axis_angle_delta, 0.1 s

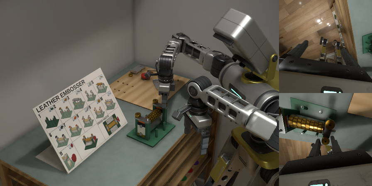R 297 -278 133, 0 0 -100, -47 -88 0, 34. L 369 165 263, 0 0 -100, 0 -100 0, 110. Base. Camera 862 1045 1045, -27 -81 -51, -95 32 -1

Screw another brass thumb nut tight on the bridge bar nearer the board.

right rotation: 0.00 0.00 1.00 26.5
left position: 0.0 0.0 0.0
base: 0.0 0.0 0.0
